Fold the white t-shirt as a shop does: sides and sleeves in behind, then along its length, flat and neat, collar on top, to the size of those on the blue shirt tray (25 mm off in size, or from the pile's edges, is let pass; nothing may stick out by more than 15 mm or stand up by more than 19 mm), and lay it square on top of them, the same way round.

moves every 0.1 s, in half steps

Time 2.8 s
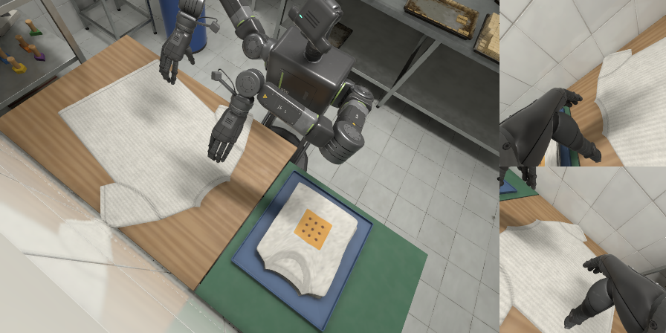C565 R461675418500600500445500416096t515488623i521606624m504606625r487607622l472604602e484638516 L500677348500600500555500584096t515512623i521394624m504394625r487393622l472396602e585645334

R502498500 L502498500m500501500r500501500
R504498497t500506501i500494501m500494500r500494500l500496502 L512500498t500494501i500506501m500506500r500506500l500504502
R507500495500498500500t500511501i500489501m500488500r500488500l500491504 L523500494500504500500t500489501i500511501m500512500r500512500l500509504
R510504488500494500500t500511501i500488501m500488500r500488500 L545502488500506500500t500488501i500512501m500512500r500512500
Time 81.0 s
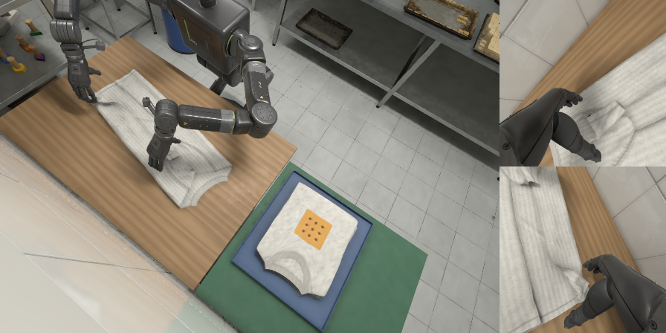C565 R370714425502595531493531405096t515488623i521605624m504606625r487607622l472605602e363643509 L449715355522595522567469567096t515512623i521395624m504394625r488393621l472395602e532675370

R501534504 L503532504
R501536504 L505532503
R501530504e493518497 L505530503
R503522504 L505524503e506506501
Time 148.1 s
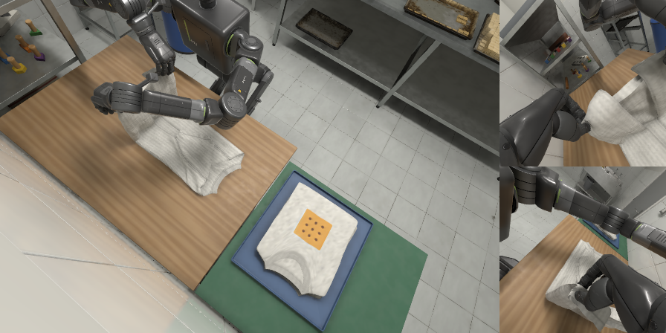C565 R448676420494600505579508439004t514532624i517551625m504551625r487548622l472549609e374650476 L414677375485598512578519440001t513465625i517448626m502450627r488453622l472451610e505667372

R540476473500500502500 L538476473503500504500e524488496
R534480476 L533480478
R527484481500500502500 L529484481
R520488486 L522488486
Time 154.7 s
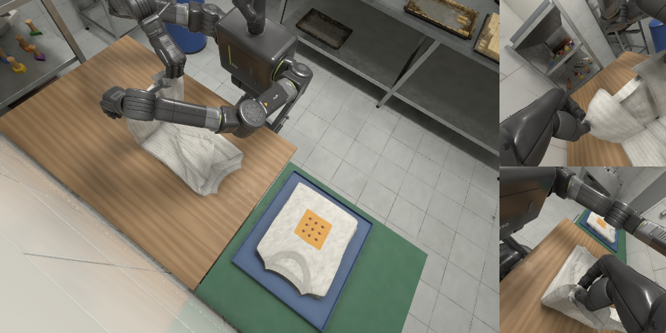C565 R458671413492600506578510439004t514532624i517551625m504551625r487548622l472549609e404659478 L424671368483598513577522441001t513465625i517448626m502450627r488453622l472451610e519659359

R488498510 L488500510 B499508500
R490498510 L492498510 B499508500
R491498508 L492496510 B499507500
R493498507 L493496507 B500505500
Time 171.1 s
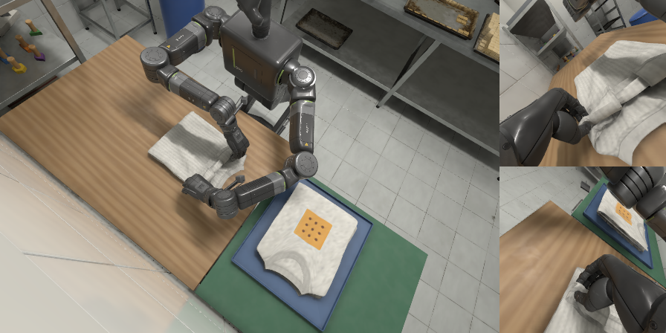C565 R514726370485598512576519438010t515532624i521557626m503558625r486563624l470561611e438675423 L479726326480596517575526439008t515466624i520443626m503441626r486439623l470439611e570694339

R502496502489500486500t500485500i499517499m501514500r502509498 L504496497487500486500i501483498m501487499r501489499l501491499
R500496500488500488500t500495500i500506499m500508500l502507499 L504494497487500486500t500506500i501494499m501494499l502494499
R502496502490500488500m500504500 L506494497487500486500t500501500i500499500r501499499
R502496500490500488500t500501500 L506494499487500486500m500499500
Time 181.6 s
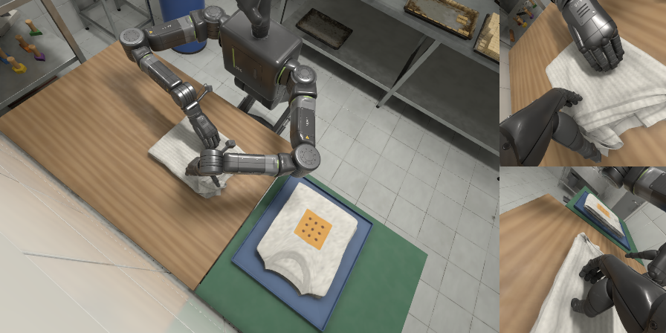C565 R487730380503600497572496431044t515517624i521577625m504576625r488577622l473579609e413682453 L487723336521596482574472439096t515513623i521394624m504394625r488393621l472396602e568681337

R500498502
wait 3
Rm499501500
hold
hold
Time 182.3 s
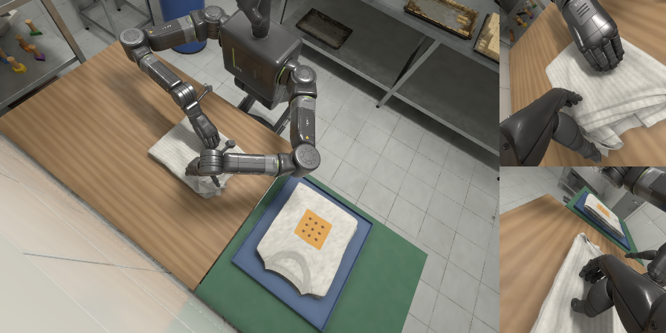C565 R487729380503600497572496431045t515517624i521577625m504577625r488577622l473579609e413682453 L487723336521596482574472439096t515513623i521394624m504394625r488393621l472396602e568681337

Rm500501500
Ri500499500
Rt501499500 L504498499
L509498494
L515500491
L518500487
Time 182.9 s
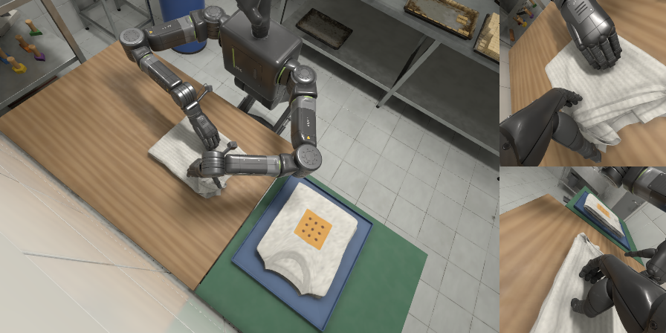C565 R487729380503600497572496431045t515517624i521576625m504577625r488577622l473579609e413682453 L488723334521596482574472439096t515513623i521394624m504394625r488393621l472396602e569681337

Ri500501500 L520500484
Rm501501501 L523500482
L525500481
L525500479
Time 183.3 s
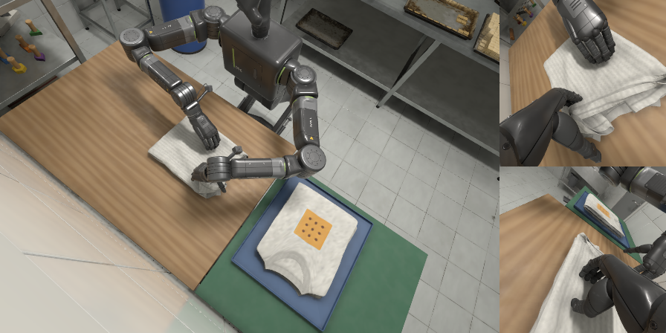C565 R487729380503600497572496431045t515517624i521577625m504577625r488577622l473579609e413682453 L492723331521596482574472439096t515513623i521394624m504394625r488393621l472396602e572682337

L525500479
L525500479
L523498480
L522498478
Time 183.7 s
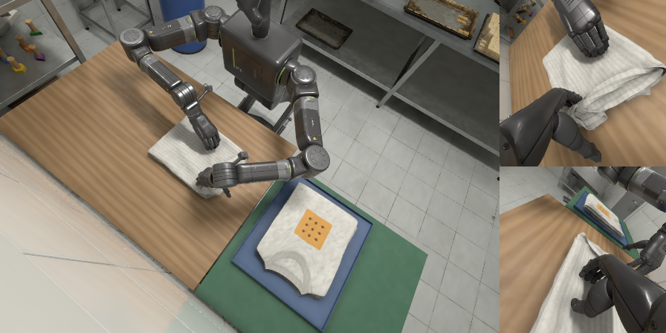C565 R487729380503600497572496431045t515517624i521577625m505577626r488577622l473579609e413682453 L498724326521596482574472439096t515513623i521394624m504394625r488393621l472396602e576682337

Rm499501500 L522498476
L522498476
L522498478
L524500477
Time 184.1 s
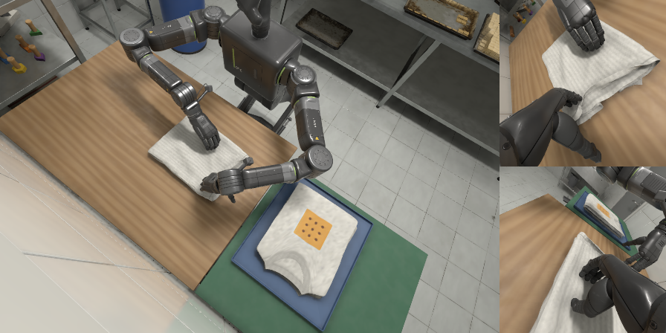C565 R487729380503600497572496431045t515517624i521577625m504577625r488577622l473579609e413682453 L502724321521596482574472439096t515513623i521394624m504394625r488393621l472396602e578682337

Ri499500499 L524500477
L522500478e510494500
L520498478
L520498476
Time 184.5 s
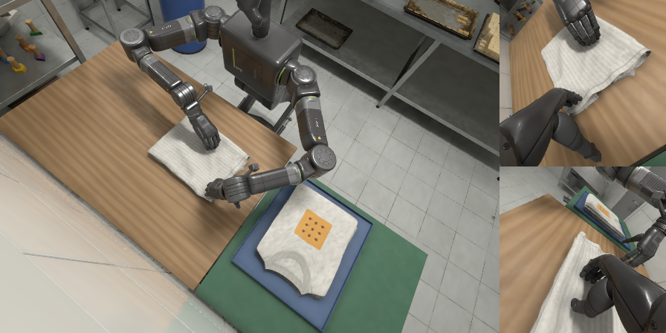C565 R487729380503600497572496431045t515517624i520576624m504577625r488577622l473579609e413682453 L506724316521596482574472439096t515513623i521394624m504394625r488393621l472396602e581681337

Ri500500501m501500500 L522498476
L522500478
Ri501500501 L519500480
L516498485
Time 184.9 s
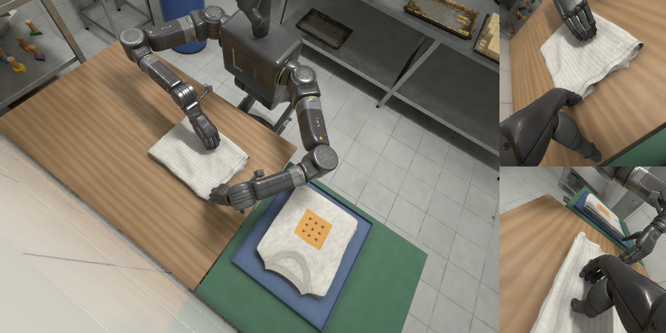C565 R487729380502600497572496431045t515517624i520576625m504577625r488577622l473579609e413682453 L510725312521596482574472439096t515513623i521394624m504394625r488393621l472396602e583682337

Ri501501500 L512498488
L509498492
Rt500501500m499500500
hold
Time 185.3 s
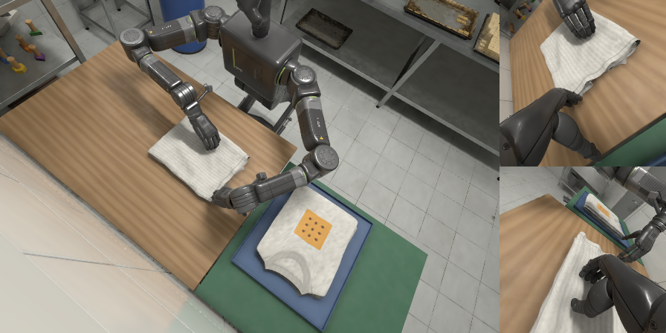C565 R487729380502600497572496431045t515517624i521577625m504577625r488577622l473579609e413682453 L512725310522596482574472439096t515513623i521394624m504394625r488393621l472396602e583682338

hold
R498484502 L498482502
R498470502 L498468502
R500460502 L500458502
R501460504 L501458504
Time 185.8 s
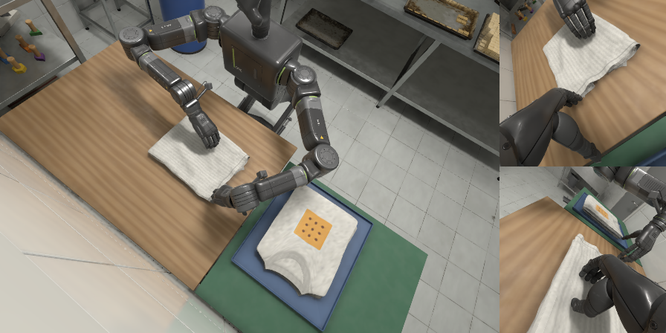C565 R487725380502600497572497431045t515517624i521577625m504577625r488577622l473579609e413680453 L512720309521596482574472439096t515513623i521394624m504394625r488393621l472396602e583680337

R501458504 L501458504
R500462502 L499462504
R500474502 L498474502
R500488502
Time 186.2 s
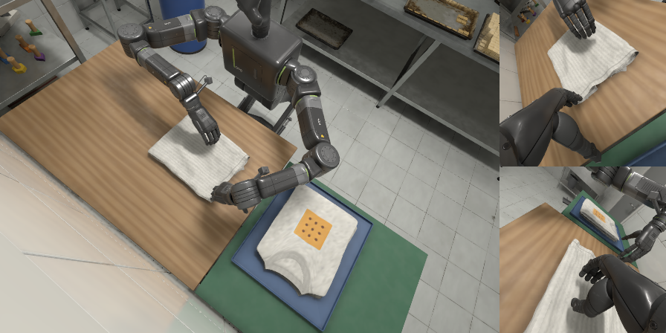C565 R487719380502600497572496431045t515517624i521577625m504577625r488577622l473579609e413677453 L512714310521596482574472439096t515513623i521394624m504394625r488393621l472396602e582678337

L500496502
hold
hold
R498496502500504500500 L496494503500498502500t500495501i500505501m500506500r500506500l500504502
R496492501500508500500 L492492503500496502500t500489501i500511501m500511500r500512500l500508504
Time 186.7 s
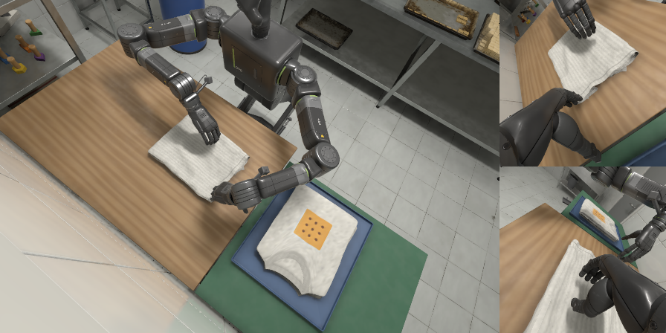C565 R487718380502600498572497430045t515517624i521577625m504577625r488577622l473579609e413677453 L512714309521596483574472439096t515511623i521395625m504395625r488394621l472397603e582678337

R494488499502514502500 L488490502500494502500t500488501i500512501m500512500r500512500l500508504
R491486497502520500500 L484488503500494502500t500487500i500512500m500512500r500512500
R489484496502524500500 L480486503500492502500t500487500i500512500m500512500r500513500l500506503e486488498
R487480496500528500500 L476484504500490502500t500487500i500511500m500512500r500512500l500510503
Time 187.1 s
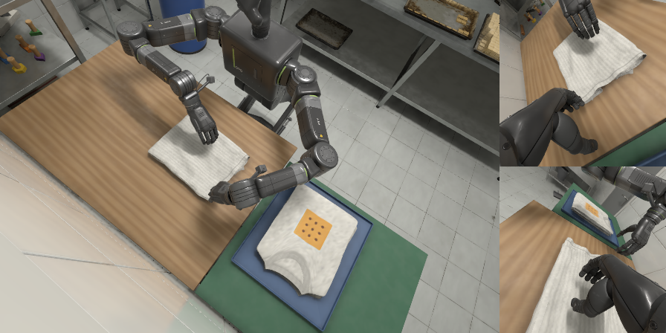C565 R485716379502600499563498422045t515517624i521577625m504577625r488577622l473579609e413674453 L509712310521597484577474442068t515495624i521412625m504411625r488411621l472405607e580677337

R485478495500532502500 L474482505500490502500t500498500i500506500r500507500l500510502
R485476495502536502500e502468500 L470480503503488504500t500493500m500501500r500504500l501509501
R483476493502538502500 L470480503503488504500t500499500i500502500m500502500l500501500
R484476493502538502500 L470480503503488504500t500496500i500505500m500504500r500503500l500504500
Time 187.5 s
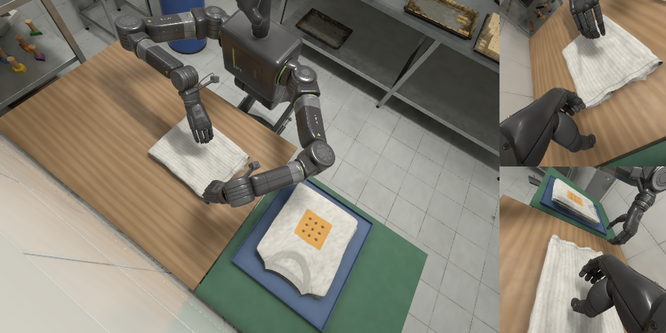C565 R483713378501600499546499411045t515517624i521577625m504577625r488577622l473579609e413669453 L504709310520597487581476447055t515488624i521418625m504417625r488419621l473416609e576675337

R483478493502538502500 L470482503501488504500t500498500i500502500m500501500r500503500
R483478493502538500500 L470482503501486504500t500488499i500506500m500503500
R483480493502538500500 L470484503501486504500t500499500i500501500m500501500
R484482493502536502500 L468484504501488504500t500492499i500506499m500504499
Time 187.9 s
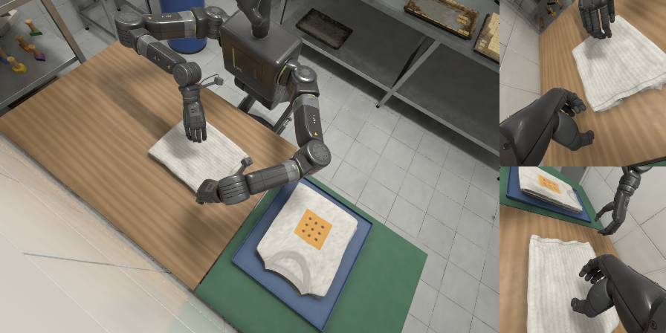C565 R479708376501600501519501402045t515517624i521577625m504577625r488577622l473579609e414664452 L498706310519598490587479455042t515480624i521424626m504421625r488422621l472420609e573674337

R484484493502536502500 L468486504501488504500t500504500i500499500m500501500
R483486493502536502500e512476488 L470488503501488504500
R483488493502538502500e512474488 L470490503503486504500
R485490495502538502500 L470492503503486504500
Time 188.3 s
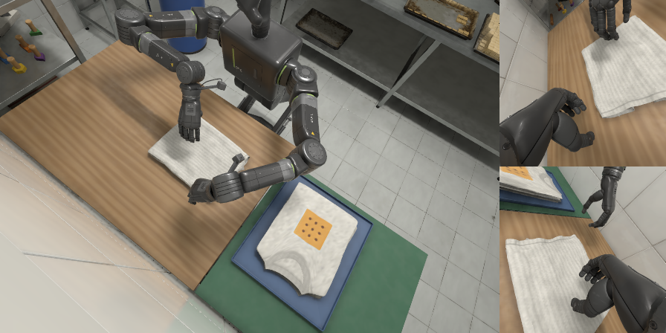C565 R475706374500600503494503400045t515517624i521577625m504577625r488577622l473579609e417660450 L491704310517598493591482462045t515483624i521423626m504422625r488422621l472420609e569673337

R485492495502538500500 L468496504501488504500
R483492493502538500500 L468496504501488504500
R483494493502538500500 L470496503500488502500
R483496493502538500500 L470498505500488502500
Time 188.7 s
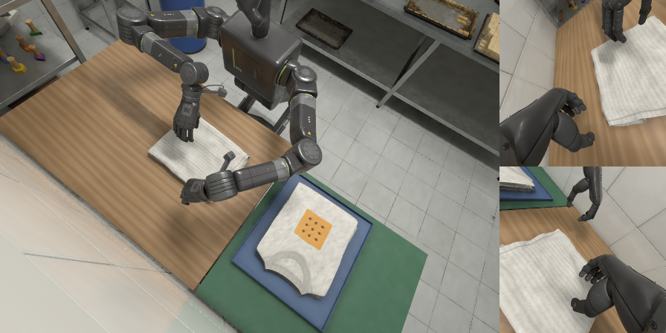C565 R472705372502600504468504405045t515517624i521577625m504577625r488577622l473579609e419657447 L485703310515599495594484470046t515484624i521423626m504422625r488422621l472420609e565673337

R483496493502538498500 L470498505498490502500
R483496493502540498500 L468498504500490502500
R483496495502540498500 L468496504500488502500
R483496495502538498500e516486485 L468496504500488502500
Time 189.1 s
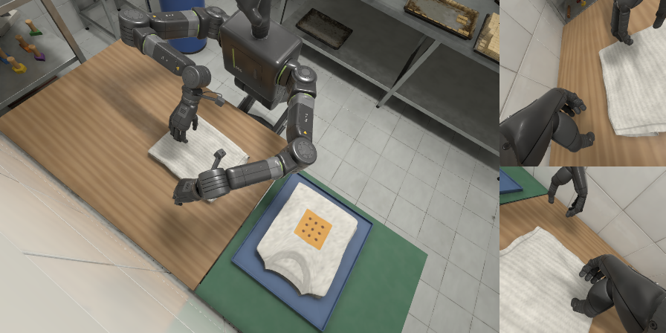C565 R469704371504600504444506417045t515517624i521577625m504577625r488577622l473579609e422656443 L479703311515599497596485477046t515484624i521423626m504422625r488422621l472420609e561673338

R483496493504538497500 L470496505498488502500
R484494493504538499500 L470498503500488502500
R483498493504540499500 L470498503500488502500
R483496493502538498500 L470498503500490502500
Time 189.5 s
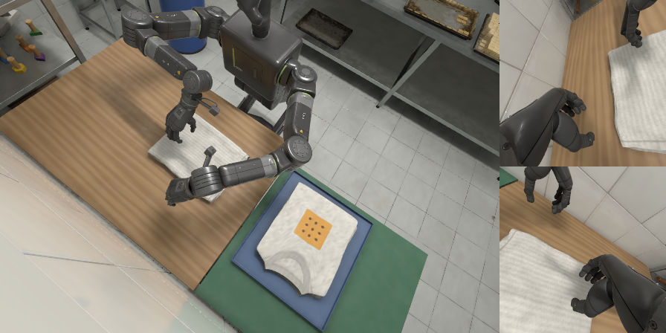C565 R466704369507600505425509435045t515517624i521577625m504577625r488577622l473579609e425653439 L473704311514599498598486485046t515484624i521423626m504422625r488422621l472420609e557672338

R481496495502538498500 L470496503498490502500
R483496495502538498500 L468496506498490502500
R485498495502536500500 L472496505500488502500
R487498494502532500500 L474496505500490502500e479490506
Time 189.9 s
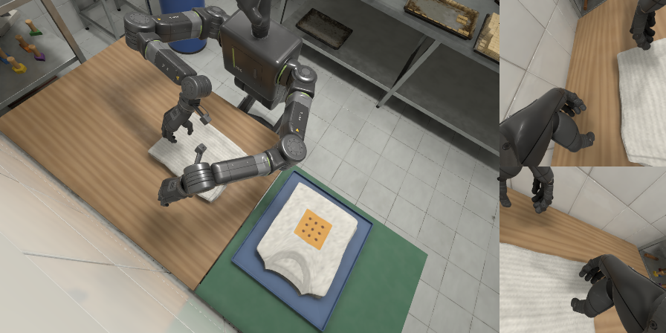C565 R462704367510599504411511456045t515517624i521577625m504577625r488577622l473579609e428653436 L467703311512599499599488492046t515484624i521423626m504422625r488422621l472420609e552672339

R487498496502528498500e514494487 L478498502500492502500
R489498498500524498500e515484491 L482496503498494502500
R492498499500518500500e512478498 L487498504500494500500
R494496501500512500500e510482498 L491496504
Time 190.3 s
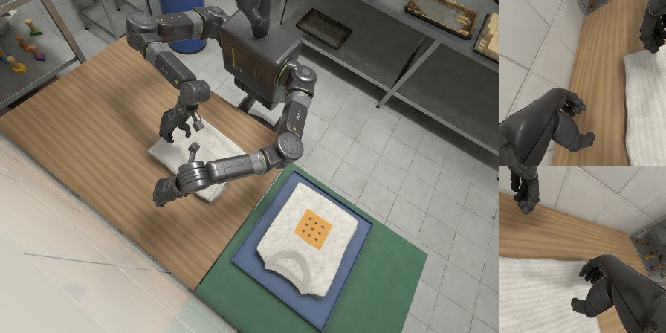C565 R460704366511599503405512472045t515517624i521577625m504577625r488577622l473579609e431651435 L463703311511599500599489497046t515484624i521423626m504422625r488422621l472420609e550670340

R496498501500508500500 L494498503500498500500
hold
R500498502500500500500
hold
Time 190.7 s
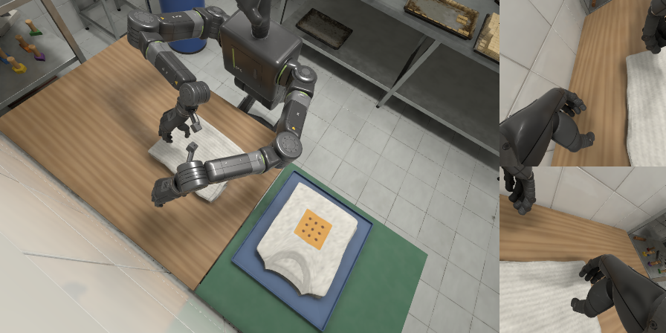C565 R460704366511599503404512475045t515517624i521577625m504577625r488577622l473579609e432650434 L463703311511599500599489498046t515484624i521423626m504422625r488422621l472420609e549670340

hold
R501498504 B499502497
B497506489
B494513476
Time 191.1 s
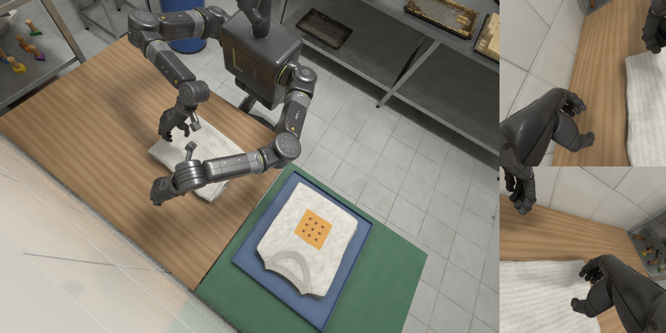C565 R459704367512599503403512477045t515517624i521577625m504577625r488577622l473579609e432650436 L461703313512599500599488496046t515484624i521423626m504422625r488422621l472420609e549670340

B490520463
B487527451
B485532441
B483537433
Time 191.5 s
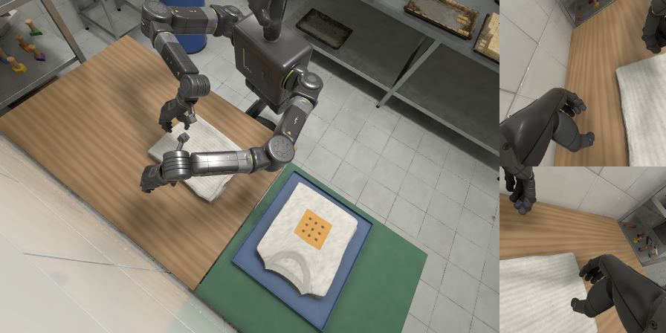C565 R458703377512599501401512492045t515517624i521577625m504577625r488577622l473579609e440650447 L452703323511599498597489481046t515484624i521423626m504422625r488422621l472420609e543670337

B482540427
B481543422
B481543421
B481543422
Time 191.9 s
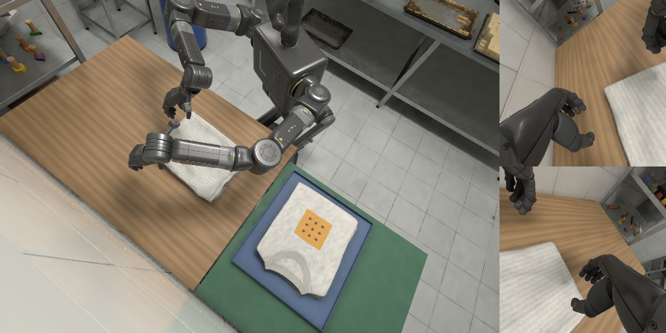C565 R459704391512599498402512514045t515517624i521577625m504577625r488577622l473579609e457650464 L441703340511599495591489459046t515484624i521423626m504422625r488422621l472420609e533670333

B482541426
B483538431
B485534438
B487529446
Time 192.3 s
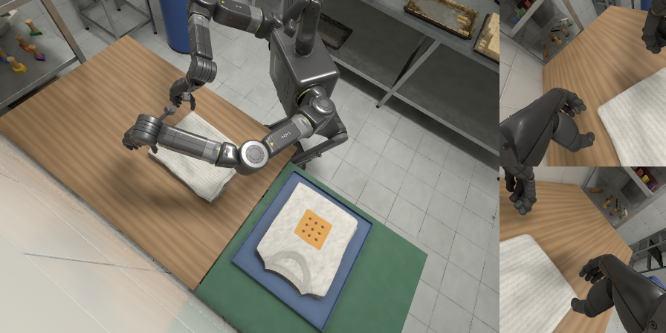C565 R463704403511599496406512533045t515517624i521577625m504577625r488577622l473579609e476650475 L434703356509599493581489442046t515484624i521423626m504422625r488422621l472420609e523670332

B489523456
B491516469
B495510482
hold
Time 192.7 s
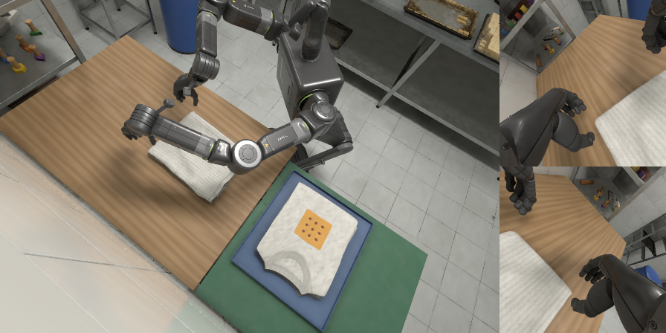C565 R465704408511599495409512541045t515517624i521577625m504577625r488577622l473579609e485650479 L433703364509599493576489436046t515484624i521423626m504422625r488422621l472420609e518670332

hold
hold
hold
hold
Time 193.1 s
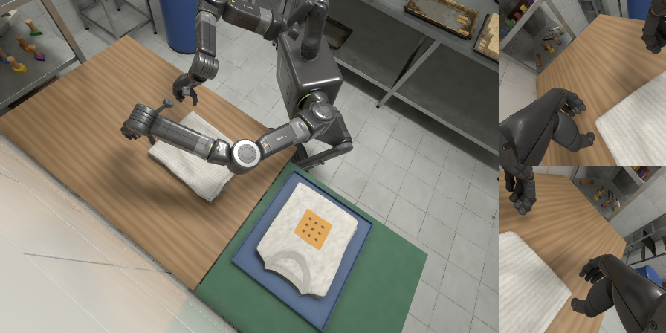C565 R464704408511599495409512541045t515517624i521577625m504577625r488577622l473579609e485650479 L432703364509599493576488436046t515484624i521423626m504422625r488422621l472420609e518670332

hold
hold
hold
hold
R500510502 L501510504
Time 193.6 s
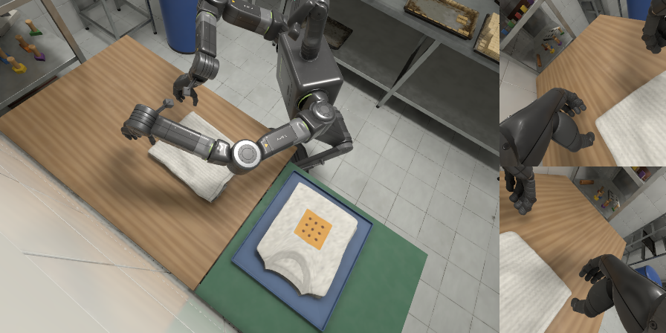C565 R464704408511599495409512541045t515517624i521577625m504577625r488577622l473579609e485650479 L432703363509599493576489436046t515484624i521423626m504422625r488422621l472420609e518670332

R499524504 L501524506
R497540505 L501540506
R497546505 L499546506
R497550505 L497550507
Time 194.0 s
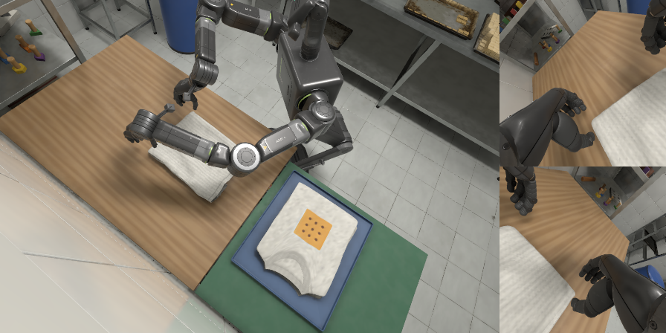C565 R464712408511599495409512541045t515517624i521577625m504577625r488577622l473579609e484654479 L432712364509599493576488436046t515484624i521423626m504422625r488422621l472420609e518674331

R497550505 L497552509
R497552505 L499552508
R497548505e494526501 L499548508
R496542503e496520499 L499542506498500500500
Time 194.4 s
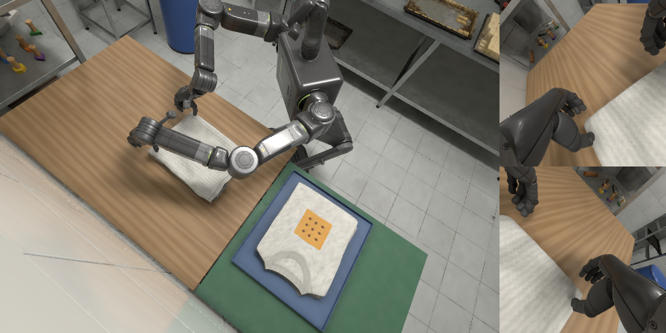C565 R463722408511599495409512541045t515517624i521577625m504577625r488577622l473579609e483659479 L431722365509599493576488436046t515484624i521423626m504422625r488422621l472420609e518680332

R496534503e497516496 L499534506
R500520502 L501520506
hold
R502498502 L502498502
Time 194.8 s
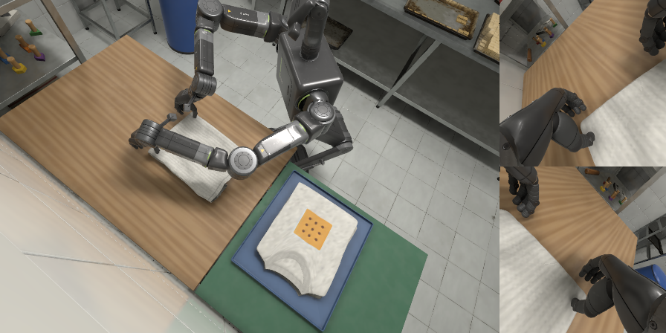C565 R462726409511599495409512541045t515517624i521577625m504577625r488577622l473579609e482661479 L431726366509599492576488436046t515484624i521423626m504422625r488422621l472420609e518682332

hold
R500498502
hold
hold
R502500502 L503500504
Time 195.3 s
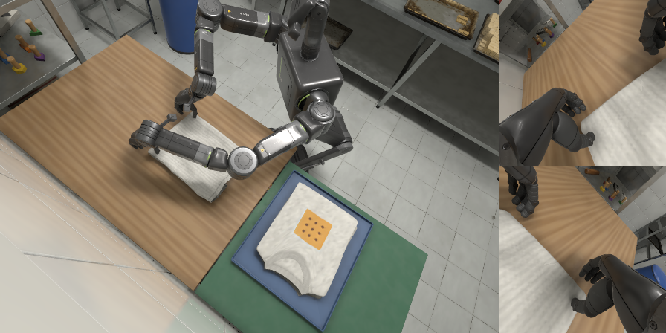C565 R462726409511599495409512541045t515517624i521577625m504577625r488577622l473579609e482661479 L431726366509599492576488436046t515484624i521423626m504422625r488422621l472420609e518682332

R502502502 L503502504
R502506502 L502504502
R502506502 L502506502
R502506502 L502506502
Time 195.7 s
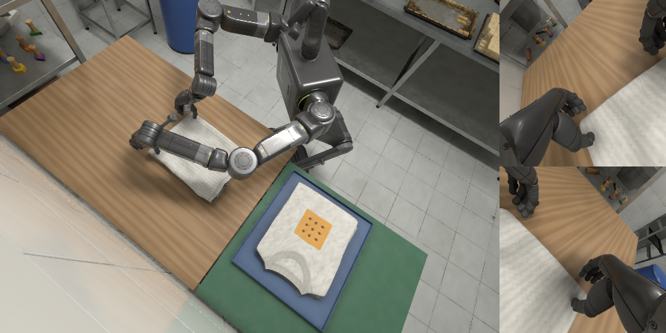C565 R462727409511599495409512541045t515517624i521577625m504577625r488577622l473579609e482662479 L431727366509599492576488436046t515484624i521423626m504422625r488422621l472420609e518682332

R502506502 L502504502
R502506502 L502504502
R502506502 L502504502
R500504502 L502504502
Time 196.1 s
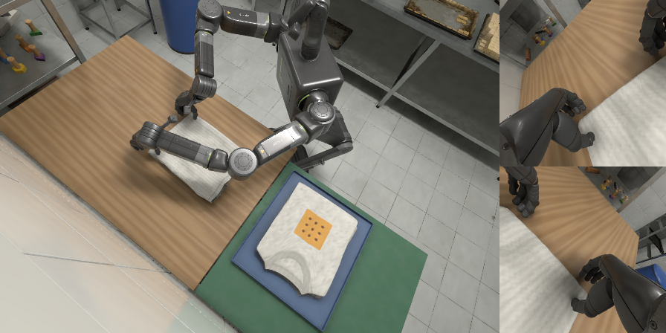C565 R462729409511599495409512541044t515517624i521577625m504577625r488577622l473579609e482663479 L431729366509599492576488436046t515484624i521423626m504422625r488422621l472420609e518683332

R500504502t500499500 L502504502
R500504502 L502506502
R502506502 L502506502
R502506502 L502504502
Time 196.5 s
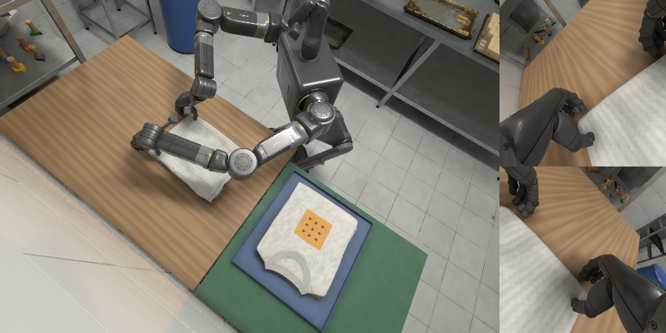C565 R462730409511599495409512541045t515517624i521577625m504577625r488577622l473579609e482664478 L431730366509599492576488436046t515484624i521423626m504422625r488422621l472420609e518684332

R502506502 L502504502
R502506502 L502506502t500500501
R502506502 L502506502
R500506502 L502506502
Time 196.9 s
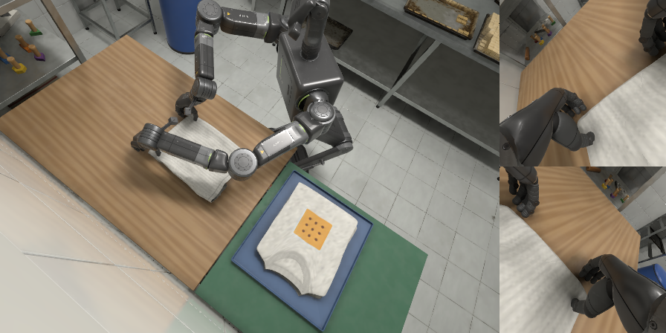C565 R462731408511599495409512541045t515517624i521577625m504577625r488577622l473579609e482664478 L431731366509599492576488436046t515484625i521423625m504422625r488422621l472420609e518684332

R500496502 L502498502t500501500
Li500499500
Ri499500500
hold
R502498502t500501500
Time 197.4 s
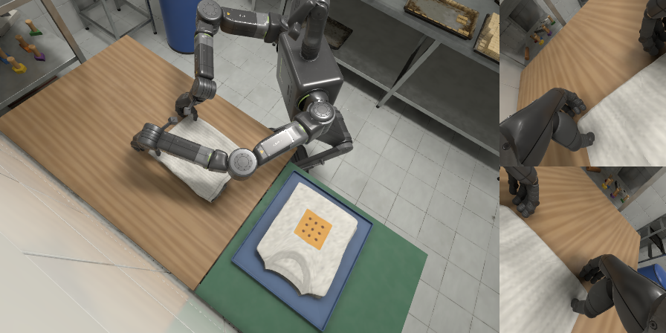C565 R462731409511599495409512541045t515517624i521577625m504577625r488577622l473579609e482664478 L431731366509599492576488436047t515484624i521422625m504422625r488422621l472420609e518684332

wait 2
R502500502 L502500500
R502502502 L502502500
hold
Rt501500500 Lt500501500
hold
Lt500502500
Li500501500
hold
Rt500502500i501498500m500499500r500498500l500499500 Lt500499500i500502500m500502500r500501500l500501500
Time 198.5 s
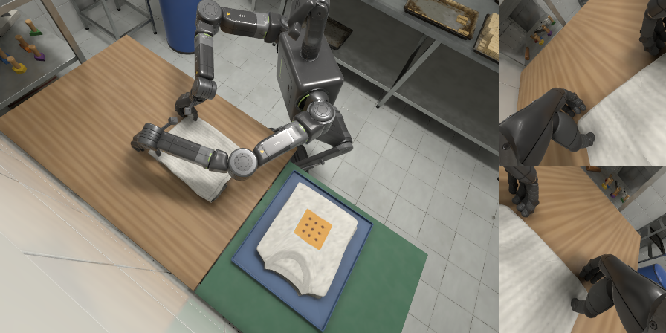C565 R462731409511599495409512541045t515517624i520577625m504577625r488577622l473579609e482664478 L431731366509599492576488436047t515484624i521422625m504422625r488422621l472420609e518685332

R502500500t500505500i501495500m500495500r500495500l500496500 L504502499t500495500i500505500m500505500r500505500l500504500
R506500499r500495500 L506502499i500505500m500505500l500505500
R508500499i500495500m500495500r500494500l500496500 L508500497i500505500m500505500r500505500l500505500
R508500499t500504500i500495500m500495500r500494500l500496500 L506500497t500496500i500505500m500505500r500505500l500505500
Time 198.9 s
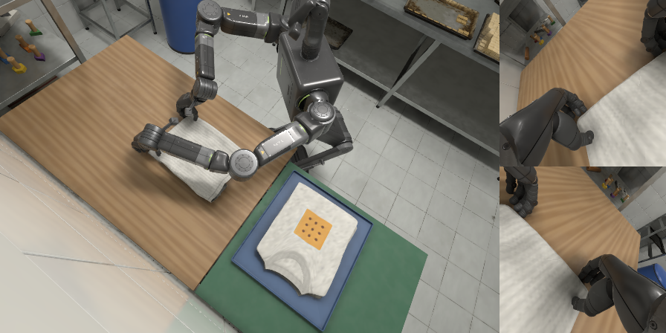C565 R463731408511599495409512541035t515521624i521571625m504571625r488571622l473575609e482665478 L432731365509599492576488436037t515480624i521428625m504428625r488427621l472425609e518685332

R506500499t500504500i500495500m500495500r500494500l500496500 L506500497t500496500i500505500m500505500r500505500l500505500
R508500499t500504500i500495500m500495500r500494500l500495500 L506502497t500496500i500505500m500505500r500505500l500505500
R508500499t500504500i500495500m500495500r500494500l500495500 L508502497t500496500i500506500m500505500r500505500l500505500
R508500499t500504500i500495500m500495500r500494500l500495500 L508502497t500496500i500506500m500505500r500505500l500505500
